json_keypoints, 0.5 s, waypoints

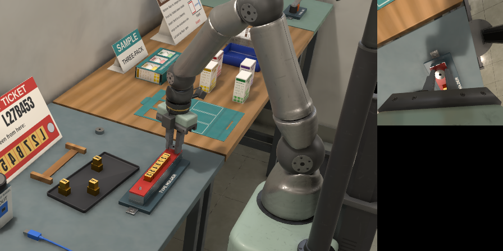R 400 -78 62, 0 0 -100, -95 30 0, 23. Camera -136 1318 1006, 29 -81 -50, -92 -39 10
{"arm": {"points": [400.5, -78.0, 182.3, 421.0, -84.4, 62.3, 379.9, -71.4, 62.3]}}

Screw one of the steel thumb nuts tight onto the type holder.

{"arm": {"points": [400.4, -77.9, 182.3, 402.2, -87.8, 62.3, 398.7, -68.0, 62.3]}}
